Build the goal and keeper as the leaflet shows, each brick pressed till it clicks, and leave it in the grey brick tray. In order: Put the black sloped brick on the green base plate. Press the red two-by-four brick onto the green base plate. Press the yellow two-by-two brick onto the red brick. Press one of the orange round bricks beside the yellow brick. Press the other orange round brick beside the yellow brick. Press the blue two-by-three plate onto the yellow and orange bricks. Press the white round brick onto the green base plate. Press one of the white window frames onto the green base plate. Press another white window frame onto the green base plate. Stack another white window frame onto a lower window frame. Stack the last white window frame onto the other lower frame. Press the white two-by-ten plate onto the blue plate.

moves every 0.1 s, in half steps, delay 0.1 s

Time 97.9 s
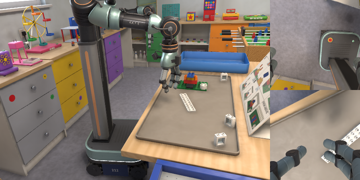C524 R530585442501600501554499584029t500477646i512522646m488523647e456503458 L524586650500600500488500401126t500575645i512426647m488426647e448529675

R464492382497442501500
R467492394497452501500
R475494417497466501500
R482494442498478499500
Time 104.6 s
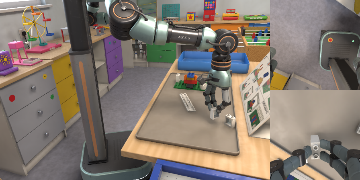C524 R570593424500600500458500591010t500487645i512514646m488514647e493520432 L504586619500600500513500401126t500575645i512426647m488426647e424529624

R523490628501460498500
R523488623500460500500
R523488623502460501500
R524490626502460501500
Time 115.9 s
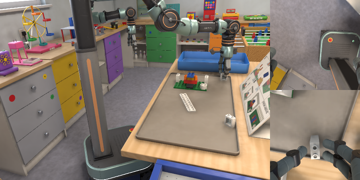C524 R613600516500600500508500600022t500479645i512519646m488519647e535528502 L491586641500600500530500405126t500575645i512426647m488426647e412529632

Rt500504500i500496500m500495500
Rt500504500i500496500m500495500
Rt500504500i500495500m500494500
Rt500499500i500495500m500499499
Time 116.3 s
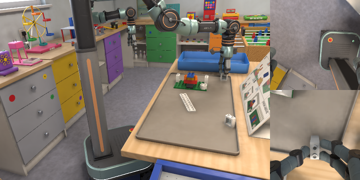C524 R613600516500600500508500600014t500484645i512515647m488514647e535528502 L491586641500600500530500405126t500575645i512426647m488426647e412529632

Rt500503499i500498499m500496498
Rt500512495i500493497m500491496
Rt500520491i500488494m500486494
Rt500521490i500486494m500484493
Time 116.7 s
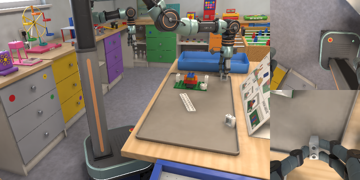C524 R613600516500600500508500600011t500485645i512513646m488512646e535528502 L491586641500600500530500405126t500575645i512426647m488426647e412529632

R496494498500498500500
R483482499500494500500i500486494
R465468500500486500500
R436464501500470500500
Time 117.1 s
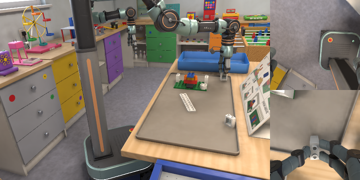C524 R610598515500600500505500600010t500486645i512513646m488512646e531530500 L492586641500600500530500405126t500575645i512426647m488426647e412529632

R410468502500452500500
R394472502500436500500
R393472501502426501500
R393474501501422503500
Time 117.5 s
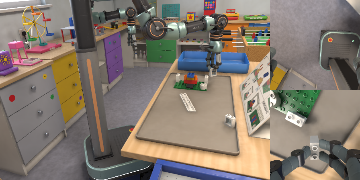C524 R592591516501600500467501595010t500486645i512513646m488512646e513538493 L491586641500600500530500405126t500575645i512426647m488426647e412529632

R398476504499422502500
R396476503500422500500
R392476503500424500500
R399480502499438502500
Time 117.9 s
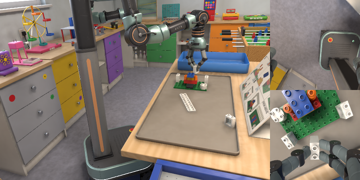C524 R570586516501600500421501562010t500486645i512513646m488512646e494540489 L492586641500600500530500405126t500575645i512426647m488426647e412529632

R410486502499452502500
R436500501501470503500
R461512500502486501500
R483512499500496500500
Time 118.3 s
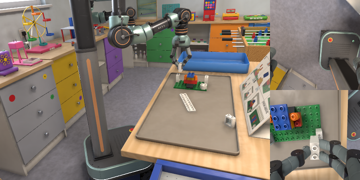C524 R553584517500600500406500535010t500486645i512513646m488512646e480540488 L491586641500600500530500405126t500575645i512426647m488426647e412529632

hold
hold
hold
R501504503502496505500
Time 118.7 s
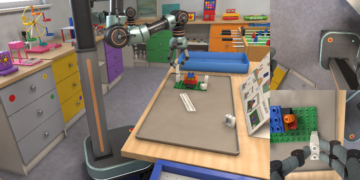C524 R552586517500600500406500534010t500486645i512513646m488512646e479540488 L491586641500600500530500405126t500575645i512426647m488426647e412529632

R503510503503492508500
R503512503
R502508501
R500504500
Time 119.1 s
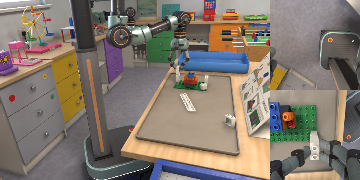C524 R553588518497600501405496531010t500486645i512513646m488512646e481540489 L491586641500600500530500405126t500575645i512426647m488426647e412529632

R501500498
R500500500
hold
R497500501
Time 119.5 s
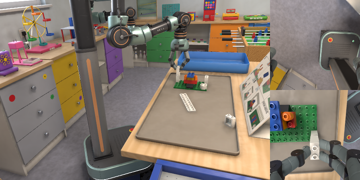C524 R553588518497600501405496531010t500486644i512513646m488512646e482540489 L491586641500600500530500405126t500575645i512426647m488426647e412529632

R496500500
hold
R496500498
R497500497
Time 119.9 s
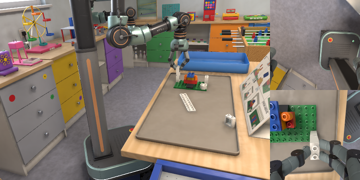C524 R553588518497600501405497531010t500486644i512513646m488512646e481540489 L491586641500600500530500405126t500575645i512426647m488426647e412529632

R500500496
R502500496
R503500499
R500500500
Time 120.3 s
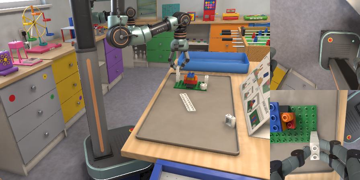C524 R553588517497600501405497531010t500486644i512513646m488512646e482540488 L491586641500600500530500405126t500575645i512426647m488426647e412529632

R499502502
R497506501
R498512499
R498514499
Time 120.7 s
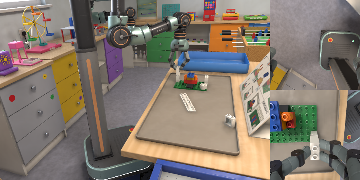C524 R553589518497600501405497531010t500486644i512513646m488512646e481540489 L491586641500600500530500405126t500575645i512426647m488426647e412529632

R498512499
R498512499
hold
hold
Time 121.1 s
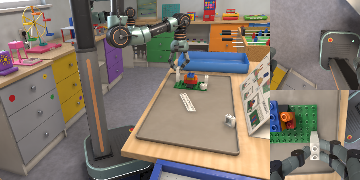C524 R553589518497600501405497531010t500486644i512513646m488512646e481540489 L491586641500600500530500405126t500575645i512426647m488426647e412529632

R498506499t500510496i500492497m500492497
R497502501t500499500i500499500m500499500
R499502502t500499500i500501500m500501500
R500500500t500498500i500503500m500503500
R500494500t500497500i500504500m500504500
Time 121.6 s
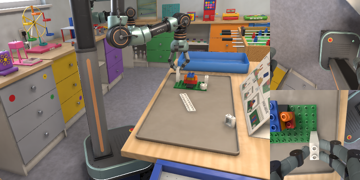C524 R553589518497600501405497531013t500483645i512514646m488513646e481540489 L491586641500600500530500405126t500575645i512426647m488426647e412529632

R498488499t500494500i500507500m500508500
R498482499t500494500
R498480499
R500476500t500498501i500502501
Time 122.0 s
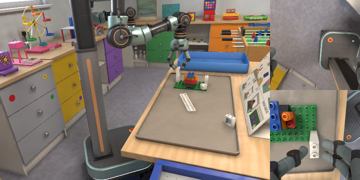C524 R553587518497600501405497531026t500478645i512521646m488521646e482540489 L491586641500600500530500405126t500575645i512426647m488426647e412529632

R500472496
R507472473500508500500m500501500
R514474443500520500500
R521486417500536500500
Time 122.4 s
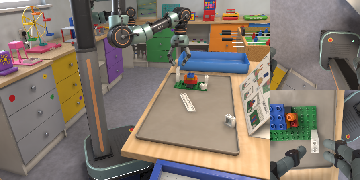C524 R554581514497600501406497535029t500476646i512522647m488522646e486538478 L491586641500600500530500405126t500575645i512426647m488426647e412529632

R523500401500548500500
R526508396500558500500
R527510392500568500500
R528510390498576499500
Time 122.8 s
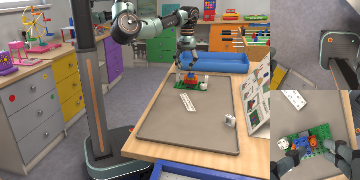C524 R559582494497600502425497566029t500476646i512522647m488522646e495518447 L491586641500600500530500405126t500575645i512426647m488426647e412529632

R528508390498580499500
R527508396499582497500
R527508398499582497500
R527508398498582499500
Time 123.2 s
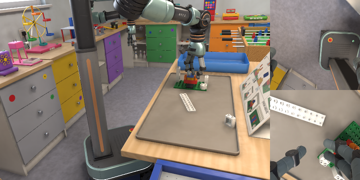C524 R565584471499600502474498597029t500476646i512522647m488523646e503493432 L491586641500600500530500405126t500575645i512426647m488426647e412529632

R526508400498582499500
R527508398498582499500
R526508396500580500500
R529510388499580502500
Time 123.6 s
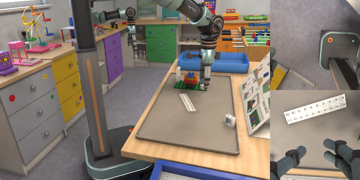C524 R571586449500600501533499594029t500476646i512522647m488523646e508483429 L491586641500600500530500405126t500575645i512426647m488426647e412529632

R530510385497578501500
R528510386498572499500
R526508394498558499500
R521508411497546501500
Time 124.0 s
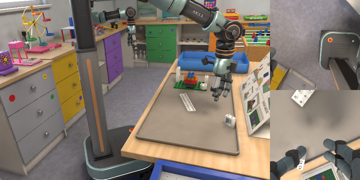C524 R577589425500600501577499564029t500476646i512522647m488523646e509493433 L491586641500600500530500405126t500575645i512426647m488426647e412529632

R515508435497530501500
R509504460497516501500
hold
R498498499498500499500
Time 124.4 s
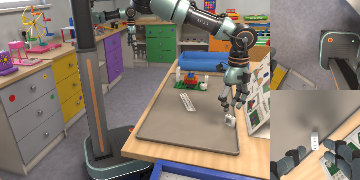C524 R581590412499600501588500547029t500476646i512522647m488523646e513499437 L492586641500600500530500405126t500575645i512426647m488426647e412529632

hold
R499496502
R499508502
R499530502
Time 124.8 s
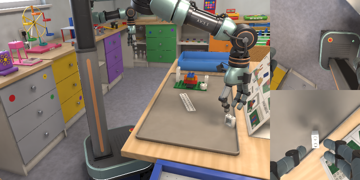C524 R581590412500600500588500547029t500476646i512522647m488523646e513500438 L491586641500600500530500405126t500575645i512426647m488426647e412529632

R498544504
R498542504
R499528502
R497512501
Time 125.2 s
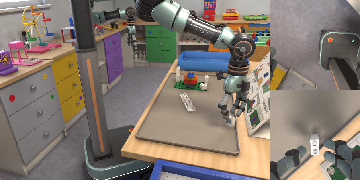C524 R580599413499600501588500547029t500476646i512522647m488523646e516507443 L492586641500600500530500405126t500575645i512426647m488426647e412529632

hold
hold
hold
hold
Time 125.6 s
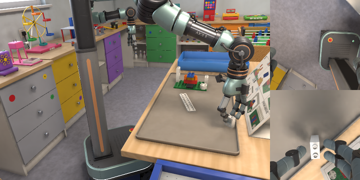C524 R581600413500600500588500547029t500476646i512522647m488523646e516507443 L491586641500600500530500405126t500575645i512426647m488426647e412529632

R499498502
R499496502
hold
R499496502
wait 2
Rt500505500i500495500m500496500
R497500501i500494500
Rt500505500i500494500m500495500
